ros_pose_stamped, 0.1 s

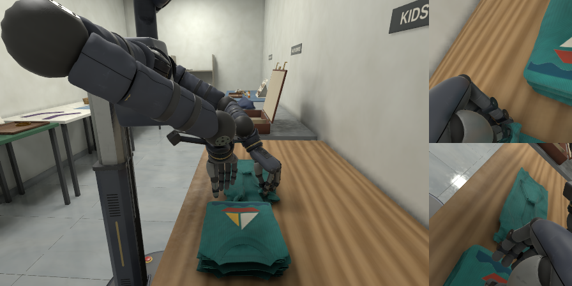R 243 -314 128, 0 0 -100, 19 98 0, 24, tips 15 27 124, 21 66 125, 4 66 125, -12 66 122, -28 68 110. L 414 -211 59, 0 0 -100, -66 75 0, 0, tips 14 -43 124, 22 -51 126, 2 -49 125, -13 -47 122, -28 -49 109. Base. Camera 181 -907 443, 9 95 -29, 99 -10 -2
right_pose: {position: {x: 0.2434, y: -0.3139, z: 0.1279}, orientation: {x: -0.095, y: -0.996, z: 0.002, w: 0.001}}
right_gripper: {position: 0.0236}
right_thumb: {thumb_x: 0.0153, thumb_y: 0.0275, thumb_z: 0.1242}
right_index: {index_x: 0.0211, index_y: 0.0656, index_z: 0.1253}
right_middle: {middle_x: 0.0038, middle_y: 0.0664, middle_z: 0.1250}
right_ring: {ring_x: -0.0121, ring_y: 0.0663, ring_z: 0.1219}
right_little: {little_x: -0.0276, little_y: 0.0680, little_z: 0.1096}
left_pose: {position: {x: 0.4139, y: -0.2110, z: 0.0594}, orientation: {x: 0.352, y: -0.936, z: 0.001, w: 0.000}}
left_gripper: {position: 0.0000}
left_thumb: {thumb_x: 0.0137, thumb_y: -0.0435, thumb_z: 0.1240}
left_index: {index_x: 0.0223, index_y: -0.0513, index_z: 0.1260}
left_middle: {middle_x: 0.0017, middle_y: -0.0492, middle_z: 0.1249}
left_ring: {ring_x: -0.0127, ring_y: -0.0474, ring_z: 0.1219}
left_little: {little_x: -0.0280, little_y: -0.0491, little_z: 0.1093}
base: {forward: 0.0000, left: 0.0000, turn_left: 0.000}

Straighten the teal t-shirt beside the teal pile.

right_pose: {position: {x: 0.2435, y: -0.3139, z: 0.1278}, orientation: {x: -0.095, y: -0.996, z: 0.002, w: 0.001}}
right_gripper: {position: 0.0234}
right_thumb: {thumb_x: 0.0151, thumb_y: 0.0270, thumb_z: 0.1242}
right_index: {index_x: 0.0211, index_y: 0.0659, index_z: 0.1247}
right_middle: {middle_x: 0.0038, middle_y: 0.0663, middle_z: 0.1250}
right_little: {little_x: -0.0278, little_y: 0.0677, little_z: 0.1094}
left_pose: {position: {x: 0.4012, y: -0.2116, z: 0.0472}, orientation: {x: 0.360, y: -0.933, z: 0.001, w: 0.000}}
left_thumb: {thumb_x: 0.0205, thumb_y: -0.0799, thumb_z: 0.1030}
left_index: {index_x: 0.0187, index_y: -0.0268, index_z: 0.1137}
left_middle: {middle_x: 0.0046, middle_y: -0.0395, middle_z: 0.1193}
left_little: {little_x: -0.0279, little_y: -0.0496, little_z: 0.1093}
